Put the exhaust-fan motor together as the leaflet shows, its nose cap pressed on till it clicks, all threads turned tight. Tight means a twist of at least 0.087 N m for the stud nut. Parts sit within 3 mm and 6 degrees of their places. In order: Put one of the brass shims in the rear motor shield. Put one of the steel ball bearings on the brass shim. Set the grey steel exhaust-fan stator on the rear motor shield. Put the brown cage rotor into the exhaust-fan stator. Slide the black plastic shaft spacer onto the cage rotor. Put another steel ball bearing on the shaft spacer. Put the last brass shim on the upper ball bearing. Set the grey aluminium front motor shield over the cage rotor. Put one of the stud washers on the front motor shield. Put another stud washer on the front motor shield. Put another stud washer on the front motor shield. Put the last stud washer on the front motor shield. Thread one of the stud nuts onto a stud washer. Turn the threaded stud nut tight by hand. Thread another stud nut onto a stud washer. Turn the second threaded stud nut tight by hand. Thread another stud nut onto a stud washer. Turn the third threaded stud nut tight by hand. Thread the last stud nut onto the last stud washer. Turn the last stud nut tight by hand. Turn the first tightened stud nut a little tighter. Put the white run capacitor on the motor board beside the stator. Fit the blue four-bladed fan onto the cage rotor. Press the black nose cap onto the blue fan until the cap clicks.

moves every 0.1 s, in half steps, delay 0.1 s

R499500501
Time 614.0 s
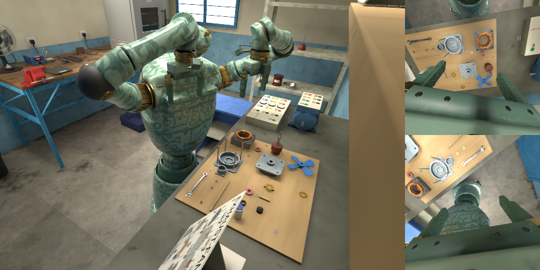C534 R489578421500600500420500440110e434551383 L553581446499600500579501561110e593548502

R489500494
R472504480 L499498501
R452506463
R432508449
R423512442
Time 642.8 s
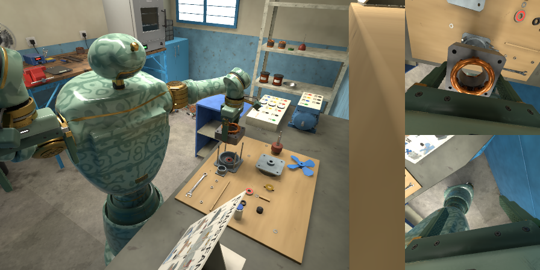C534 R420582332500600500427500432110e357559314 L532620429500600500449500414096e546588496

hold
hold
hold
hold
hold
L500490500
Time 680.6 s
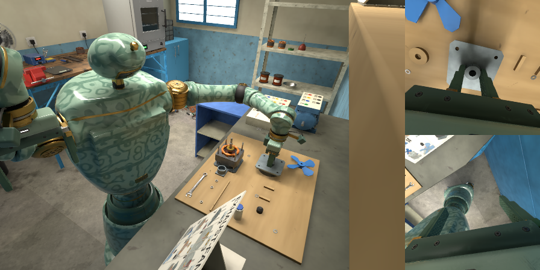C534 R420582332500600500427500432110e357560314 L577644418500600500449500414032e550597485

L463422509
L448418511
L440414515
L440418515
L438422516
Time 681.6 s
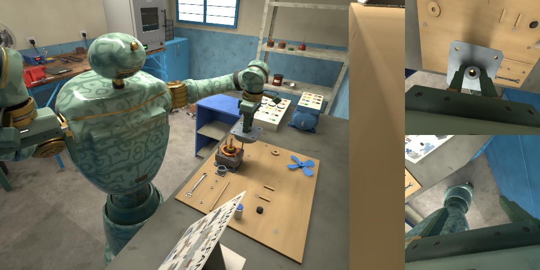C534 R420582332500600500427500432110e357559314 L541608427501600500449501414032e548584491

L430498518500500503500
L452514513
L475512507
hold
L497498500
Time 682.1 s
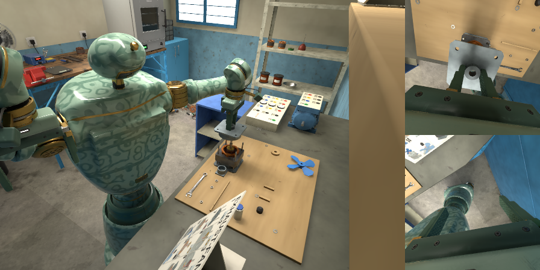C534 R420582332500600500427501432110e357559314 L532610429500600500449500414032e547586492

hold
L500500500
L505506496
L512514493
L512522493
L506532495
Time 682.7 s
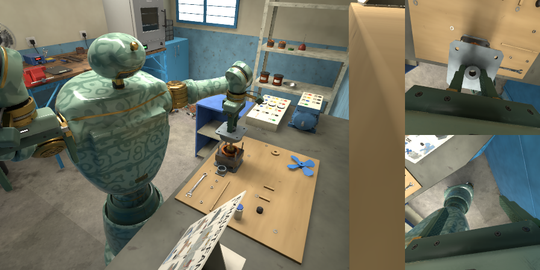C534 R420582332500600500427501432110e357559314 L534615427500600500449500414032e548587492

L502542499
L498550501
L498544501
L498532501
L498514501
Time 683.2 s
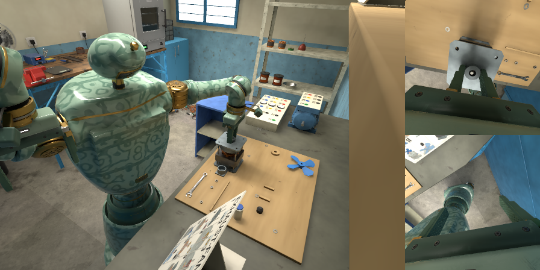C534 R420582332500600500427501432110e357559314 L535626427500600500449500414032e546591495

L498502501
hold
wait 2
L500502500
L498506501
L498508501
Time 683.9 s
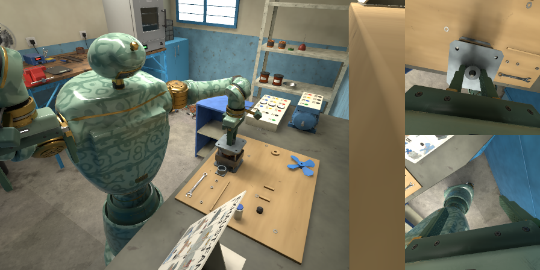C534 R420582332500600500427501432110e357559314 L535628427500600500449500414032e546592495

L498508501
L498510501
L500508500
L500508500
L498508501
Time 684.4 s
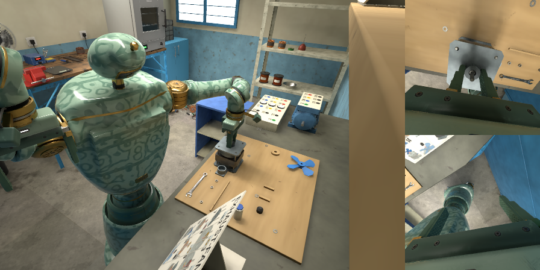C534 R420582332500600500427501432110e357559314 L535631427500600500449500414032e546593496

L498508501500502500513
hold
hold
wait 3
L500462500
L503428500500506500500
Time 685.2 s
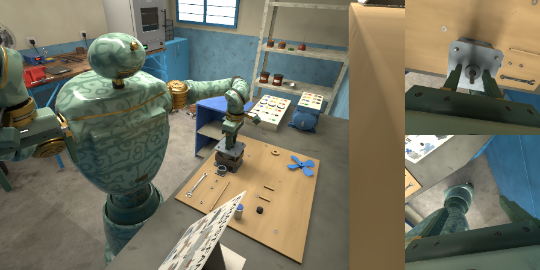C534 R420582332500600500427501432110e357560314 L535631427500600501449500414045e546592496

L516430507500530500500
L532452518500558500479
L544474523500578500500
L550496524500586500500
L550518524502590499500
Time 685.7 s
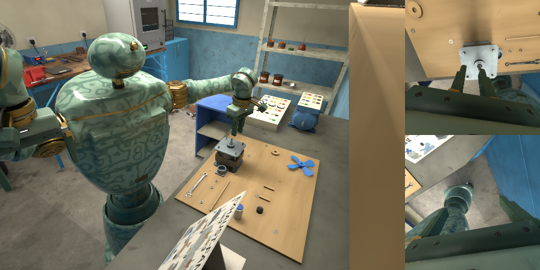C534 R420582332500600500427501432110e357559314 L544618432500600500411499454024e544588499

L551536526502592499500
L548552525500590500500
L546564525500584500500
L537584521500570500500
L527596514499554498500
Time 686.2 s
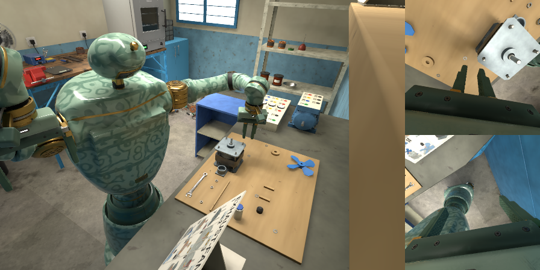C534 R420582332500600500427501432110e357559314 L556631437500600500404500527024e540591506

L519586511499538498500
L511562507499524498500
L504532502
L500508500
L498500501500500500500
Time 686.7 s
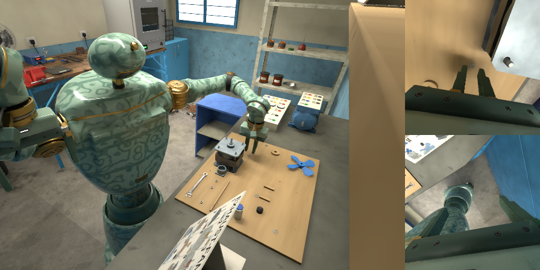C534 R420582332500600500427501432110e357559314 L560648439500600500414500550024e539592508

hold
hold
L500514500
L500528500
L498526501
L498518501
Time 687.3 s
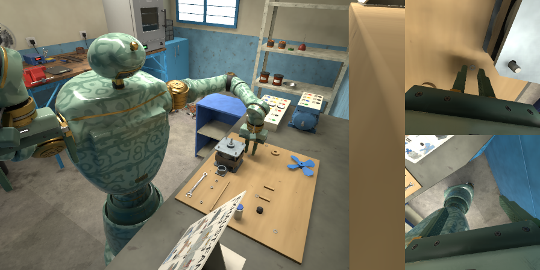C534 R420582332500600500427501432110e357559314 L560652439500600500414500550024e539593508

L498512501
L500508500
L500504500
hold
L498502501500500500486
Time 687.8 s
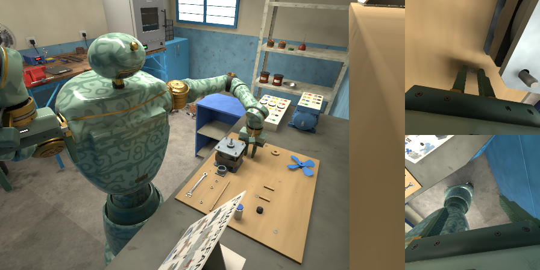C534 R419582332500600500427501432110e357559314 L560654439500600500414500550024e539593508

hold
hold
L500502500
hold
hold
L496466498
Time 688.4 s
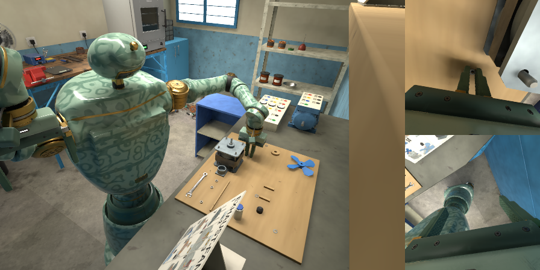C534 R419582332500600500427501432110e357559314 L560654439500600500414500550013e539593508

L492430493
L486410488
L478402485
L472406481
L467420475e520486471
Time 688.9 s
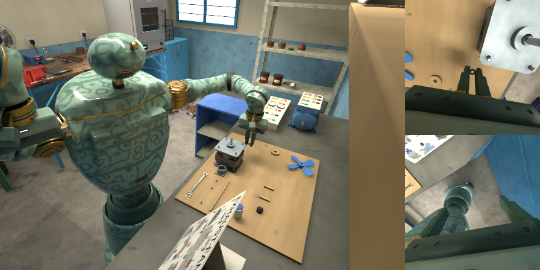C534 R419582332500600500427500432110e357559314 L555632436500600500414501550013e541591505

L461448470e522486470
L459474471
L472492481
L491498495
hold
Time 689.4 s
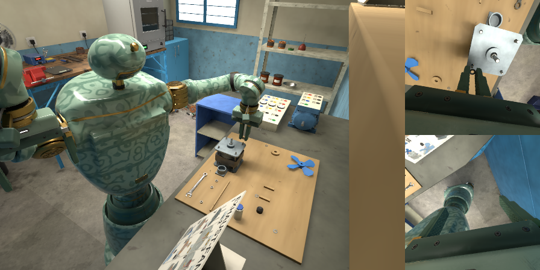C534 R420582332500600500427501432110e357560314 L547625430500600500414500551013e544589500

hold
hold
L500504500
L500508500
L500510497
L500510497
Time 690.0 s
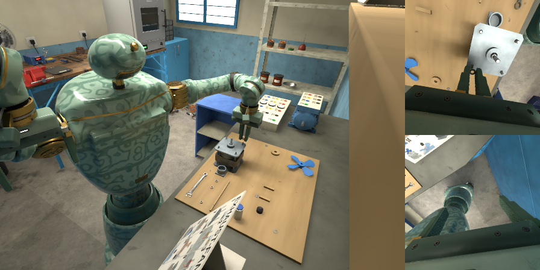C534 R420582332500600500427501432110e357560314 L548626430500600500414500551013e544589500

L500510500
L500510500
L500510500
L498512501
L498512501
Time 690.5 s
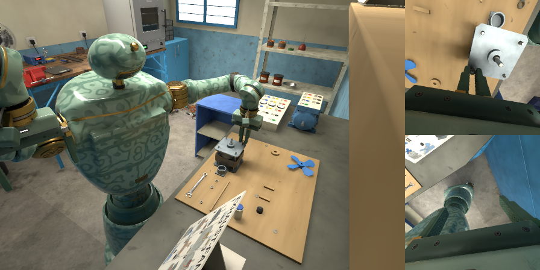C534 R420582332500600500427501432110e357560314 L548629430500600500414500550013e544590500

L500510500
L500510500500500500510
L500510500
L500498500
hold
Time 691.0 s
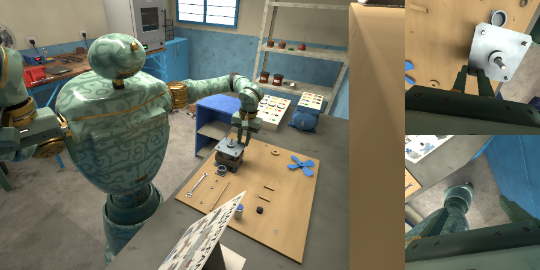C534 R420582332500600500427501432110e357560314 L548631430500600500414500551023e544590500

hold
hold
hold
hold
L500466497500498500500
L501442489500492500500
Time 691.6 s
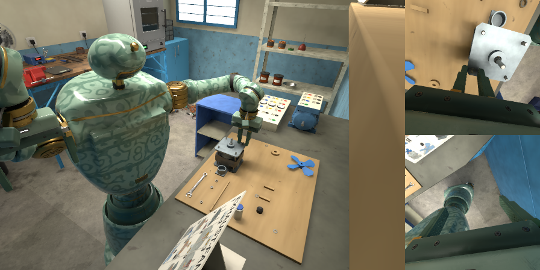C534 R420582332500600500427500432110e357560314 L548626429500600500413500549023e544590500

L506466457500466500500
L510506423500438500500
L512532403500424500500
L513542398499420498500
L514552399499420498500
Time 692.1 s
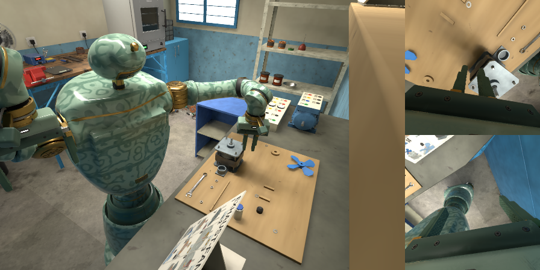C534 R420582332500600500427500432110e357560314 L551629410499600500400500497023e552592479

L512558400499420498500
L514560402499422498500
L513560408497426497500
L509556431498444497500
L503546459499466498500
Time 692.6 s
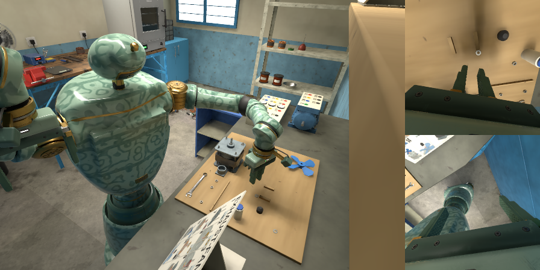C534 R420582332500600500427500432110e357560314 L554646384500600501426500433023e553602456

L501526482499484498500
hold
hold
hold
L502516499
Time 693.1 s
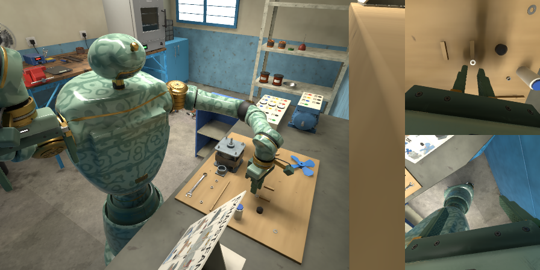C534 R419582332500600500427501432110e357560314 L554648383500600500429500430023e553605454

L503530500
L501528502500498500500
L500518500
L500510500
L498506501
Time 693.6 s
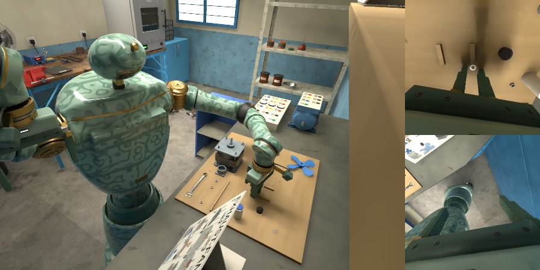C534 R419582332500600500427501432110e357560314 L555654382500600500429500429023e552608454

L498504501
L500502500
hold
hold
L500502500500500500487
hold
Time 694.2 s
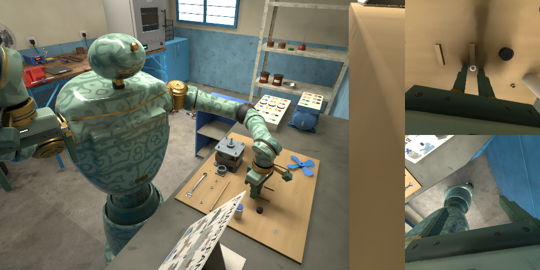C534 R419582332500600500427501432110e357560314 L555654382500600500429500429012e552608454

hold
hold
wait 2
L500472503
L499442506
L489432519
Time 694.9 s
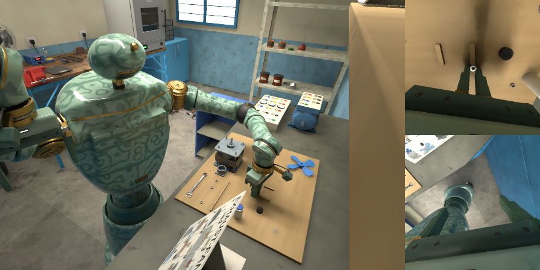C534 R420582332500600500427501432110e357560314 L555650383500600500429500429013e553605454

L479438537
L470442555
L463446566
L462448571
L462448571
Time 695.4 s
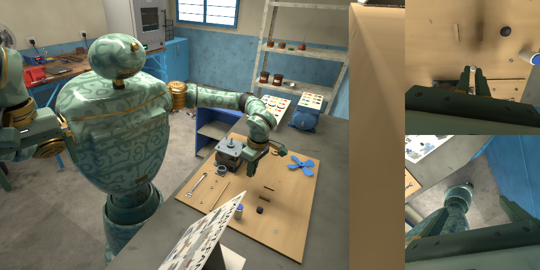C534 R420582332500600500427501432110e357560314 L547633398501600500429500429013e554597467

L461450570
L461456570
L466474560
L473492547
L486502524
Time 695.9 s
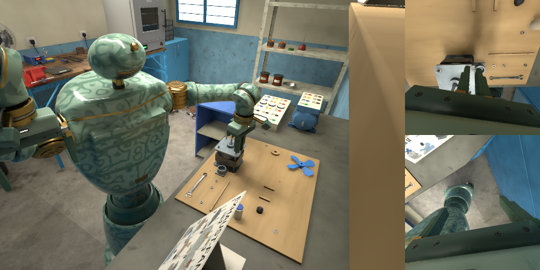C534 R419582332500600500427501432110e357560314 L538624413501600500429500429013e552593481

L495502509
hold
L500498500
hold
L500504500
